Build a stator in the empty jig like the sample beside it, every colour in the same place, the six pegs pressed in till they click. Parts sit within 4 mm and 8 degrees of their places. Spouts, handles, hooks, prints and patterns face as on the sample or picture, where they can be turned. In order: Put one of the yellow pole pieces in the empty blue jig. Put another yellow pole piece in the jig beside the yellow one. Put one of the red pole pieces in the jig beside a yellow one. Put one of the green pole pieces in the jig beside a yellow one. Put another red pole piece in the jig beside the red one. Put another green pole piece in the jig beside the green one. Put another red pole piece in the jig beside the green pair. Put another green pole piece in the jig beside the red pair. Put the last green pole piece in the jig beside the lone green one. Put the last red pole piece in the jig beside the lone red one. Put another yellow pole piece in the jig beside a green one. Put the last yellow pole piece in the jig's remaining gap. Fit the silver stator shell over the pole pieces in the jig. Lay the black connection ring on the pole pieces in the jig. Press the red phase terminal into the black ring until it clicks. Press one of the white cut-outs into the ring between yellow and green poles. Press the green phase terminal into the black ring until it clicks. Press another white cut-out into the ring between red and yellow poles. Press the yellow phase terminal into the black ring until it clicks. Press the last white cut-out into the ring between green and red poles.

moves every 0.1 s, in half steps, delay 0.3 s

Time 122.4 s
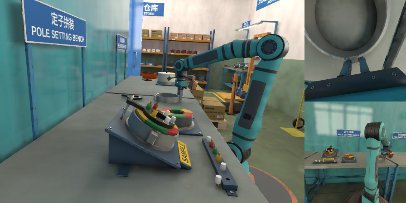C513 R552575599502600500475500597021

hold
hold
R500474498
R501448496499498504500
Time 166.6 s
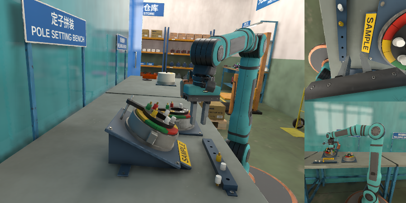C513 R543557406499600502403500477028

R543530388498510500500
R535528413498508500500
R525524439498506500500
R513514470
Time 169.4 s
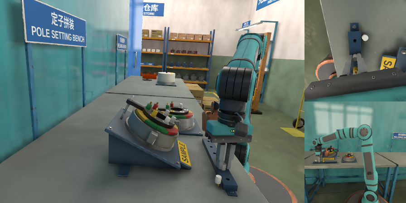C513 R554575377500600500401500485013

R491422588
R487438611
R485454627
R484464633
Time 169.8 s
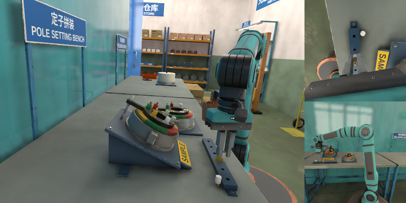C513 R553563383500600500401500485013

R484474635
R484480637
R484484637502500500500
R486486637
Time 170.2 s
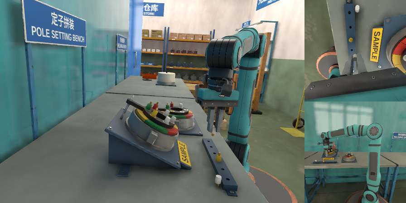C513 R550556402500600499401500485013

R485488639
R483490639
R483492639
R484494637
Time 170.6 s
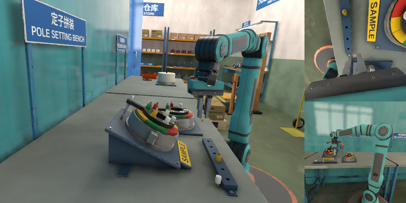C513 R547553428500600499401500485013

R484496635
R485498629
R487502603
R491506573
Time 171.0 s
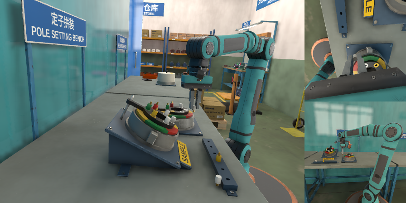C513 R544552452501600499401500485013

R496506538
R500504516
hold
R500498500
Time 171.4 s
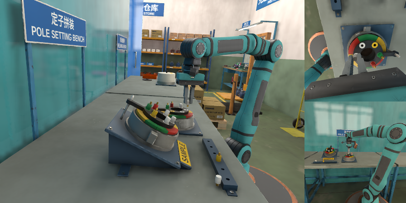C513 R542553469500600499401500485013

hold
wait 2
R502506498
R502514498
R502520498498500502500
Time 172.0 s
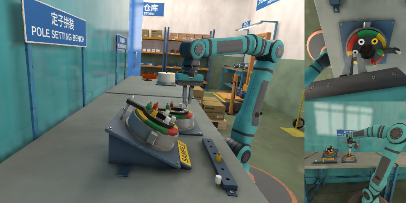C513 R541553470500600500401500485013

R502522498
R502522498
R502524498
R502528500
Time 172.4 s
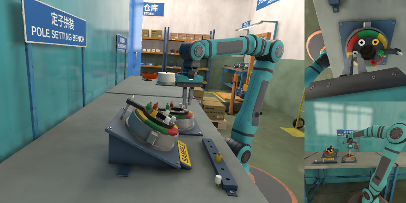C513 R541556470500600500401500485013

R502532500
R502532500
hold
R502516500
